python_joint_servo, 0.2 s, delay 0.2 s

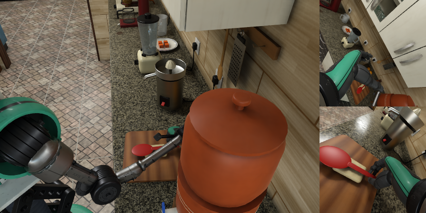R joints 20 17 20 80 47 -89 -60, 493 -346 50, -2 10 -100, 73 69 5, 10, tips 15 35 124, 24 60 125, 6 60 125, -10 43 56, -22 42 51. L joints 84 55 -24 116 -91 78 -64, 407 119 667, 19 -96 -19, -93 -24 28, 96, tips 15 12 123, 21 -106 124, 4 -106 125, -13 -107 122, -28 -104 102. Torso joints 368. Camera -108 -713 881, 62 44 -65, 58 -82 -1
right.servo_j([0.352, 0.302, 0.347, 1.392, 0.821, -1.552, -1.052])
right.gripper.move(0.010)
right.move_thumb(0.015, 0.035, 0.124)
right.move_index(0.024, 0.060, 0.125)
right.move_middle(0.006, 0.060, 0.125)
right.move_ring(-0.010, 0.043, 0.056)
right.move_little(-0.022, 0.042, 0.051)
left.servo_j([1.463, 0.958, -0.420, 2.030, -1.586, 1.357, -1.112])
left.gripper.move(0.096)
left.move_thumb(0.015, 0.012, 0.123)
left.move_index(0.021, -0.106, 0.124)
left.move_middle(0.004, -0.106, 0.125)
left.move_ring(-0.013, -0.107, 0.122)
left.move_little(-0.028, -0.104, 0.102)
torso.move(0.368)

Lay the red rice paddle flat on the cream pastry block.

right.servo_j([0.351, 0.302, 0.345, 1.374, 0.822, -1.538, -1.063])
right.gripper.move(0.000)
right.move_thumb(0.015, 0.034, 0.124)
right.move_little(-0.021, 0.041, 0.051)
